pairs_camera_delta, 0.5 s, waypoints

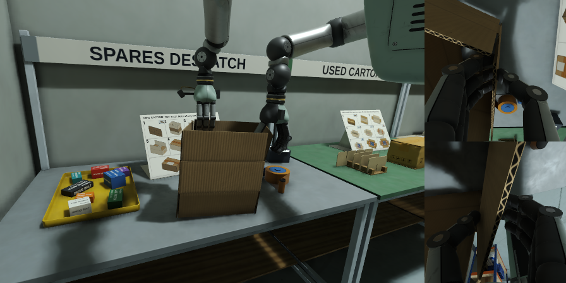R 195 21 773, -5 98 21, 98 1 21, 33, tips 0 -30 145, 23 21 146, 0 21 146, -23 21 146. L -29 -52 825, -2 98 21, -20 -21 96, 0, tips 0 8 144, 23 -7 146, 0 -7 145, -23 -6 146. Base. Camera 1247, 3 -97 -25

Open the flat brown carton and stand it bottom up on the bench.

R: position x=+94 y=-10 z=+69 rotation rx=+5.1 ry=-49.8 rz=-12.2 grip=-11 thumb thumb_x=+0 thumb_y=+6 thumb_z=+1 index index_x=+0 index_y=+0 index_z=+1 middle middle_x=+0 middle_y=-1 middle_z=+0 ring ring_x=+0 ring_y=+0 ring_z=+0 | L: position x=+1 y=+2 z=+3 rotation rx=-0.1 ry=-0.3 rz=+0.4 thumb thumb_x=+0 thumb_y=-25 thumb_z=-15 index index_x=+0 index_y=+16 index_z=-8 middle middle_x=+0 middle_y=+13 middle_z=-7 ring ring_x=+0 ring_y=+13 ring_z=-6 | base forward=+0 left=+0 turn_left=+0.0
